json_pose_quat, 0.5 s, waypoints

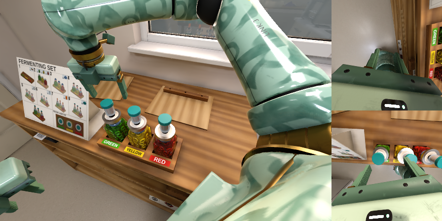R 514 -126 261, 10 -9 -99, -70 -72 -1, 92. L 403 149 168, 17 2 -98, 9 -100 0, 40. Base. Head -40 45. Camera 143 -52 518, 54 -45 -71, -64 -77 0
{"right": {"position": [0.514, -0.126, 0.261], "rotation": [0.024, 0.924, -0.376, 0.066], "gripper": 0.092}, "left": {"position": [0.403, 0.149, 0.168], "rotation": [0.004, -0.995, -0.045, -0.087], "gripper": 0.040}, "base": [0.000, 0.000, 0.000], "head": [-0.697, 0.787]}

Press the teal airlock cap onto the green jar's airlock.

{"right": {"position": [0.433, -0.148, 0.296], "rotation": [0.028, 0.924, -0.376, 0.064], "gripper": 0.110}}
